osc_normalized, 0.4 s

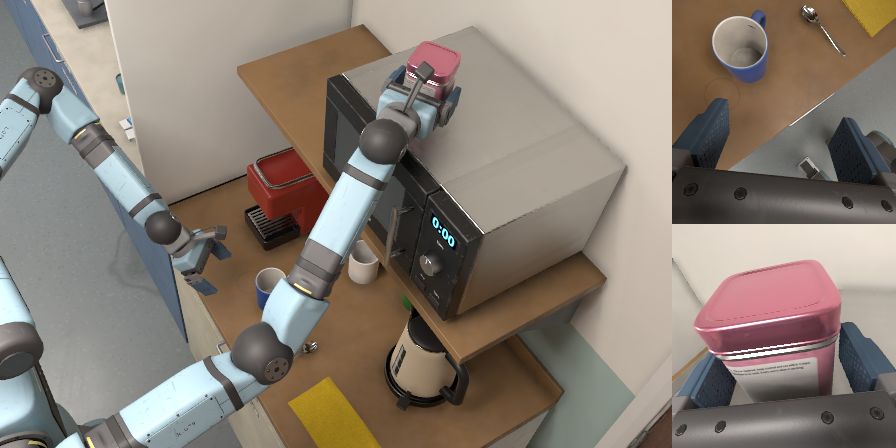R 901 -43 774, 86 50 -9, 50 -86 0, 94. L 549 169 188, 46 -44 -77, -69 -72 -1, 94. Camera 211 -802 1658, 35 51 -78, 86 -51 5

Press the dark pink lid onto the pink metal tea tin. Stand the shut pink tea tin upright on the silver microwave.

[-0.136, -0.079, 0.017, 0.000, 0.000, 0.000, -1.00, 0.000, 0.000, 0.000, 0.000, 0.000, 0.000, -0.99]
